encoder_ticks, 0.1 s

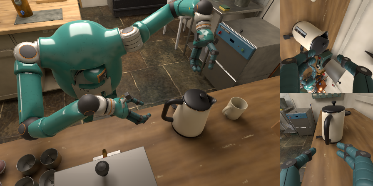R joints 76 22 -37 105 -104 65 -100, 416 187 1038, -2 87 -50, 100 1 -1, 53, tips 0 -35 145, 12 35 146, -12 35 146. L joints 116 141 -75 122 -59 60 16, 382 449 1182, 73 -22 -65, 69 20 70, 55, tips 0 37 145, 12 -36 146, -12 -36 146. Torso joints 441. Camera 811 27 1622, -63 22 -75, 31 95 3
2916,2294,1622,3247,860,2786,913,53,0,-35,145,12,35,146,-12,35,146,3363,3651,1198,3434,1376,2734,2232,55,0,37,145,12,-36,146,-12,-36,146,441

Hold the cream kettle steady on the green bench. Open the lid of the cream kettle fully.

2917,2279,1606,3228,844,2775,905,53,0,-36,145,12,35,146,-12,35,146,3350,3648,1192,3440,1373,2709,2275,56,0,37,146,12,-36,146,-12,-36,146,441
